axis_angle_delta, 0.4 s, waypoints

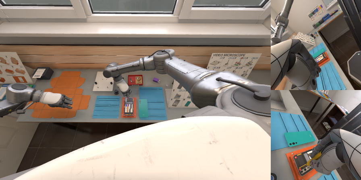R 499 -69 122, -4 -1 -100, -95 -31 4, 4, tips 17 41 133, 25 61 134, 7 62 134, -11 36 73. L 452 302 240, -9 -29 -95, 30 91 -30, 0, tips 23 -48 87, 19 -50 134, 6 -47 80, -11 -44 71. Base. Head -18 60. Camera 120 -18 834, 47 -16 -87, -31 -95 0

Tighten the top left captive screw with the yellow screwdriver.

right position: 0.3 0.0 0.0; rotation: -0.76 0.65 -0.02 1.1; gripper: 0.0; thumb: 0.4 1.9 -0.8; index: -0.1 -0.9 -0.3; middle: -0.1 -1.0 -0.4; ring: 0.0 0.0 0.0
left position: 0.0 0.0 0.0; thumb: 0.0 0.0 0.0; index: -0.1 -0.1 0.0; middle: 0.0 0.0 0.0; ring: 0.0 0.0 0.0
base: 0.0 0.0 0.0
head: 0.1 0.0
